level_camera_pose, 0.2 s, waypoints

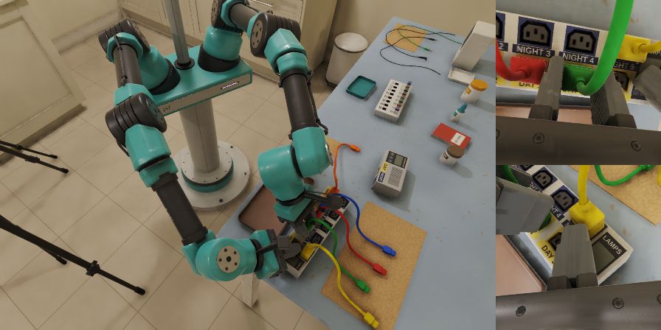R 106 666 229, 87 43 25, 28 -1 -96, 0. L 144 654 290, 41 85 -33, -64 1 -77, 29. Camera 1554, 0 81 59, 100 0 0
R526666307587543525528499404000 L536664322541585467436501423029

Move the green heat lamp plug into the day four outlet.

R527672308585546525528501404000 L536668322540585467436501423000
